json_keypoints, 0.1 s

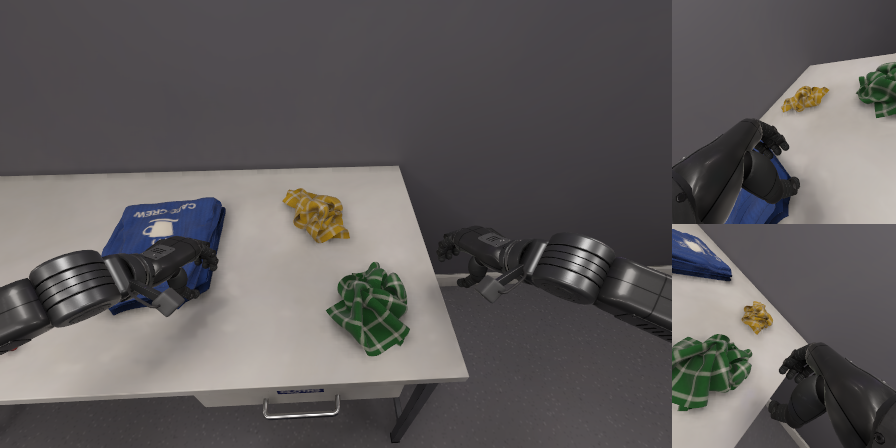R 424 -250 1003, 20 7 -98, 92 34 21, 42, tips 15 18 124, 21 75 125, 4 76 126, -13 76 122, -28 78 110. L 425 230 1003, 20 -7 -98, -92 34 -21, 42, tips 15 -18 124, 21 -75 125, 4 -76 125, -13 -76 122, -28 -78 109. Base. Head -3 45. Camera 72 -4 1485, 71 -4 -70, -5 -100 0
{"right": {"points": [399.6, -258.3, 1120.8, 395.0, -260.3, 996.9, 452.1, -239.5, 1010.0], "thumb": [15.0, 18.3, 124.1], "index": [21.1, 75.5, 125.1], "middle": [3.9, 75.6, 125.5], "ring": [-12.6, 76.0, 121.9], "little": [-27.7, 78.2, 109.7]}, "left": {"points": [401.2, 238.8, 1120.6, 396.3, 240.8, 996.8, 453.4, 219.9, 1009.8], "thumb": [15.2, -18.1, 124.4], "index": [21.0, -75.0, 125.4], "middle": [3.8, -75.7, 125.0], "ring": [-12.9, -76.3, 121.9], "little": [-27.8, -78.4, 109.3]}, "base": [0.0, 0.0, 0.000], "head": [-0.051, 0.780]}

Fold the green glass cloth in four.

{"right": {"points": [399.6, -258.8, 1120.6, 394.7, -260.9, 996.7, 452.3, -239.8, 1010.0], "thumb": [15.2, 18.2, 123.8], "index": [20.9, 76.0, 125.1], "middle": [3.9, 75.6, 126.1], "ring": [-12.6, 75.4, 121.8], "little": [-27.6, 78.1, 109.7]}, "left": {"points": [392.9, 231.7, 1111.0, 392.7, 231.3, 987.2, 447.5, 208.6, 1002.3], "thumb": [15.2, -19.1, 124.4], "index": [21.0, -74.0, 125.4], "middle": [3.8, -75.6, 125.0], "ring": [-12.9, -75.3, 121.9], "little": [-27.8, -76.4, 109.3]}}
